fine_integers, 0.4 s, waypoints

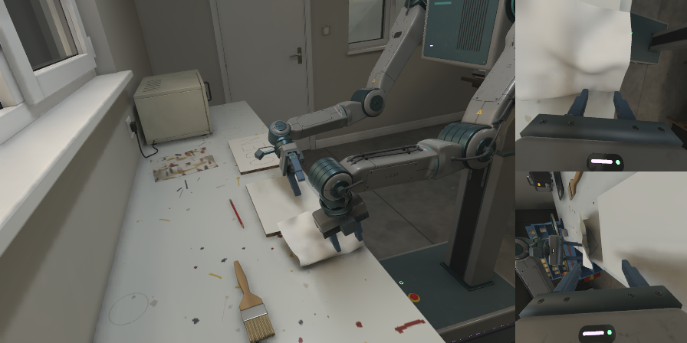R 693 90 78, 0 87 -50, 0 -50 -87, 76. L 658 333 43, -27 -14 -95, -96 -1 27, 47. Camera 949 892 565, -15 -88 -45, -97 22 -11
69322,9003,7807,-20953,16,1,7611,65793,33325,4323,20440,-19805,-1403,4712

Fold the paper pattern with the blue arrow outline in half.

69311,8999,7807,-20955,17,1,7611,65172,33450,7270,21637,-20902,992,4712
